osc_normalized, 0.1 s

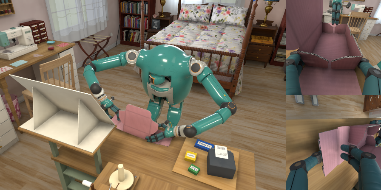R 466 -180 42, 3 58 -81, 3 81 58, 34, tips 0 -26 145, 12 25 146, -12 25 146. L 470 76 25, -1 -94 -34, -100 0 3, 115, tips 0 59 147, 12 -73 145, -12 -73 145. Base. Camera 1393 394 884, -79 -33 -52, -39 92 1

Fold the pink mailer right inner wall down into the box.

[0.002, 0.059, 0.071, 0.015, 0.002, 0.000, 0.46, 0.000, 0.000, 0.000, 0.000, 0.000, 0.000, 0.000, 0.000, 0.000, 0.000, -0.005, -0.005, 0.041, -0.001, 0.000, -0.59, 0.000, 0.000, 0.000, 0.000, 0.000, 0.000, 0.000, 0.000, 0.000, 0.000, 0.000, 0.000]
